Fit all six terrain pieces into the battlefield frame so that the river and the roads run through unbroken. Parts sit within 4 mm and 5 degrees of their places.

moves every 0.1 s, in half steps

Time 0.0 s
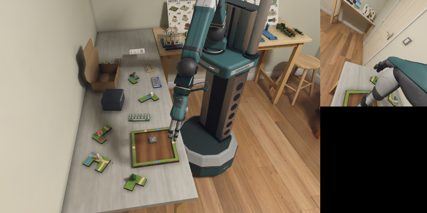C542 R514659393500600500460500408096t515488623i521606624m504606625e551557489

hold
Rm500498500
Ri498500500m500481499
Ri496500500m500456485
Ri495500500m501445462
Rm502460457
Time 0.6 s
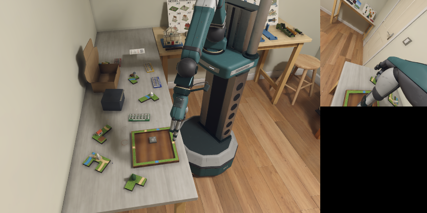C542 R514659393500600500460500408076t515488623i517605624m505552599e551557489

Ri498500500m502483469
Rm501496487
Rm500499493
Rt500501500i500499500
R490500507500504500500t500512501i500489501m500500497
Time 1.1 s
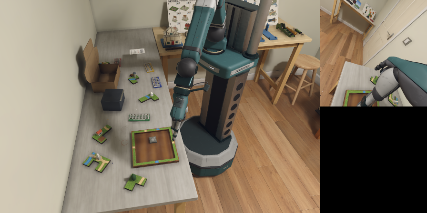C542 R514659393500600500460500408069t515489623i516604624m506544575e551557489

R472500517497508500500t500514501i500488501
R447500538488516503500t500514501i500485501
R420500560477524508500t500513500i500486500
R405500579467530510500t500513500i500487500
R400500590462532514500t500513500i500488500
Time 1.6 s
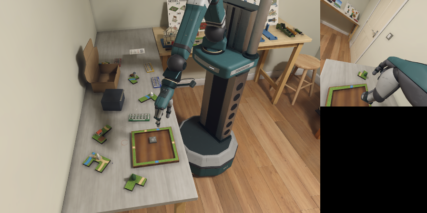C542 R496659407493598481444481420035t515511624i516581625m506544574e548554495

R401502595464532515500t500504500i500496500
R403502599469532514500t501515498i501484498m500500497
R406504605474532511500t500502500i500497500m500499500
R411504608477532510500t500502500i499500500m500500501
R417504613480532510500
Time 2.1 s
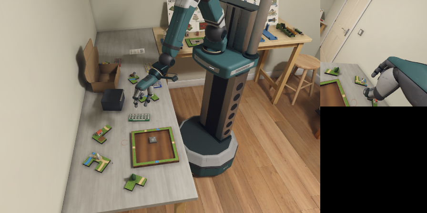C542 R472659432474588461427456447023t515520624i515573625m506543574e540552504

R421502615482532507500
R425502619485532504500
R430504623486532502500
R438504626489532502500
R444502628491532498500
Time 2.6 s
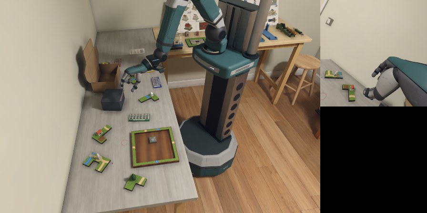C542 R454659463460582459417449477024t515520624i515574625m506544575e532552513

R451500631492532494500
R457500633493534492500
R463500635493534490500
R469502637495534486500
R475500639495534484500
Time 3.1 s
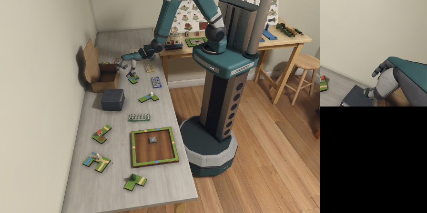C542 R444659497457584466410456506024t515520624i515574625m506544575e530550526

R483500640493536482500
R491508641494536481500
R499520642493536480500
R506544642492538477500
R513572642491538476500
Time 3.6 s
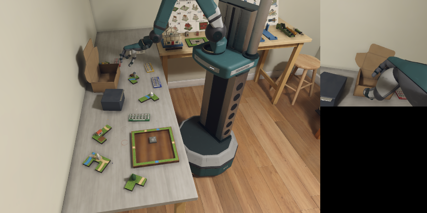C542 R444665533463589472411475539024t515520624i515574625m506544575e531549537

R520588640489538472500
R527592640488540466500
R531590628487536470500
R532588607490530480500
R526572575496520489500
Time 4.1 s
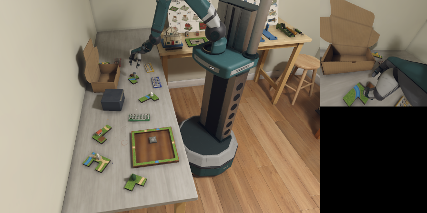C542 R451689563475593472425499566024t515520624i515574625m506544575e519558551

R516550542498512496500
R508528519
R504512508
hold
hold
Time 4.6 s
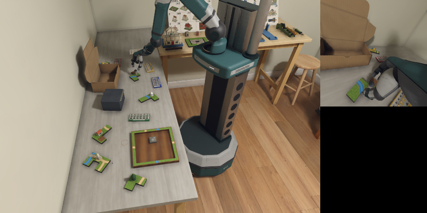C542 R453694566474593473427500569024t515520624i515574625m506544575e515563555

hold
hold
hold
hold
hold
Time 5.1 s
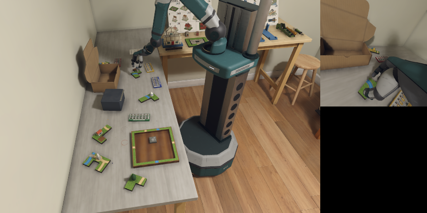C542 R453694566474593473427500569024t515520624i515574625m506544575e515563555

R506490519503502502500
R509482542506506505500
R515486564506508499500
R516496575504510491500
R514504558501506488500
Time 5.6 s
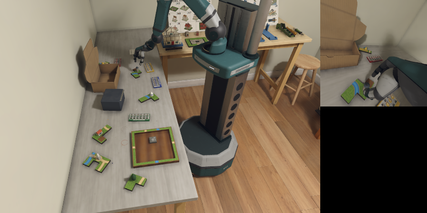C542 R456692580475594478431499573024t515520624i515574625m506544575e519561560

R507508530500504493500
R503506512
hold
hold
hold
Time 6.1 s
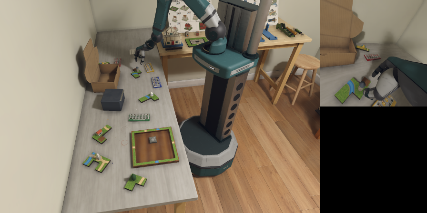C542 R456693582477595478432500573024t515520624i515574625m506544575e519561562

R497512498500498500500
R492526494t500505500i500495500m500500499
R490534493500498500500t499500500i500500501
R492536491500498500500t500506499i501494499m500500499
R493536490500496500500t500498500i500501500m500500501
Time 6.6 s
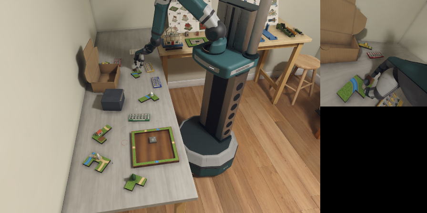C542 R455700581477595478431501572019t515523624i516570625m506544574e514567563

R492534491t500499500i500499500m500500501
R492528494t500499500
R495520496
Rt500501500
R498502499
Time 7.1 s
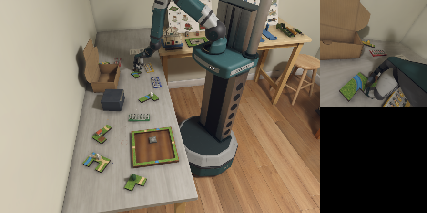C542 R453706579477595477430500571020t515522624i516571626m506544574e510572564

hold
hold
R501500498t500504500i500495500
hold
Ri500495500
R500500500499500502500t500503501i500494500
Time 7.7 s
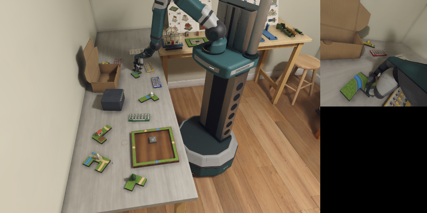C542 R453706579477595477430500571013t515526624i516566626m506544574e510572564

R503498500494510508500t500503501i500495500
R506498499488520516500t500504500i500494500
R508500499481532526500t499506500i500494500
R511504498475536534500t500506500i501494500
R510504500478532533500t500503499i500496499
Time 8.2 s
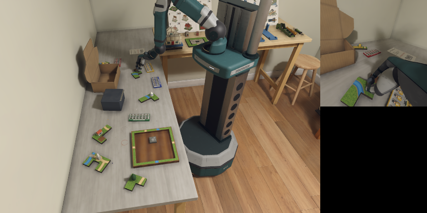C542 R454705579453583472449500586006t515530625i516561627m506544574e508575565

R508504499484522528500t501503499i501495498m500500498
R506506499492512517500m500500497
R500508500t501504499m500500497
R499506502i500497499m500500497
R500504500
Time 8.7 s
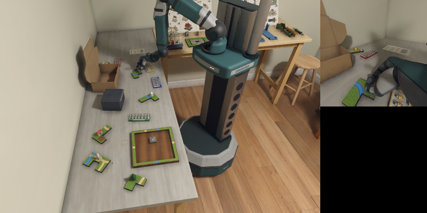C542 R454706579442576471456500590007t516529625i516559626m506544570e505580567

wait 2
Rt500506498i501496499m500500499
R500500500t500510497i501492497m500500498
R500490500t501513496i502489496m500500497
R500476500m500500497
R500460500t501508498i501493498m500500497
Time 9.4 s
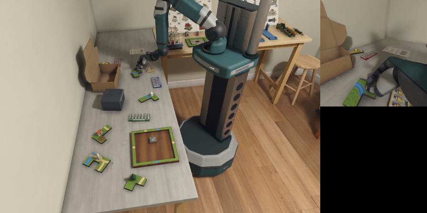C542 R454703579442577471455500590006t516531624i516559625m506544567e506578566

R500454500t500505499i500495499m500500497
R500468500
Rm500500499
Rm500500501
hold
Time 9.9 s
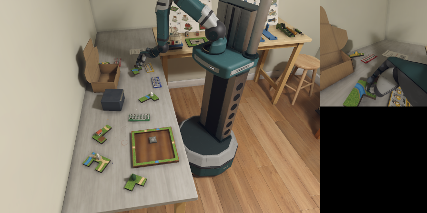C542 R454698579442577472455500590007t515530624i516560626m506544565e510572565

R498494496
R490470483500496500500
R480444467500492500500
R465424436499484502500
R455420411497478500500
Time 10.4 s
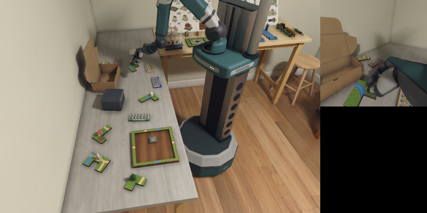C542 R449685569445576466448500585007t515530624i516560626m506544566e515564558

R451438393497476500500t501506498i501494498
R455462384496474502500t501508498i501493497
R459484379496474502500t501509498i501492497m500500499
R463496377498474503500t502510498i502491497m500501498
R472502374497474500500t502511497i502490497
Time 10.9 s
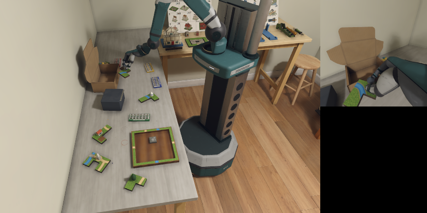C542 R439678538453575453430501571006t515531624i516559625m506545564e517558543

R478500373497474500500t502512497i502489497m500500498
R485500371496474502500m500500499
R490502370496476502500i501488496
R497502370497476500500
R502500371497476500500
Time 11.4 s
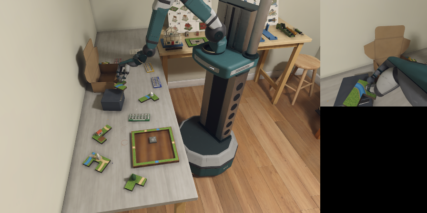C542 R436678505465574442416502554006t515531624i516559625m507545563e516560529

R511502373496476502500
R516502372496476502500
R522502371497476500500
R526500372497476500500
R534500375497476500500
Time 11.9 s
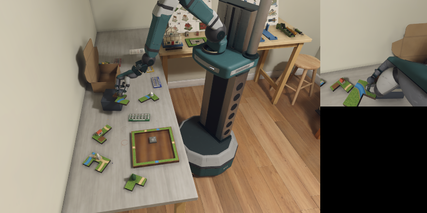C542 R442678472477572434406502534006t515531624i516559625m507545563e517563516

R539500379496478499500
R545502381496478499500
R549502382497478500500
R557500385498476499500
R560500387498478499500
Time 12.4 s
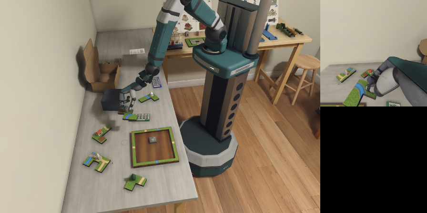C542 R455678442492571430401503514006t515531624i516559625m507545563e521565503

R566500389496478499500
R571504393496478499500
R575514397497478500500
R576530402498478499500
R573548413498480499500
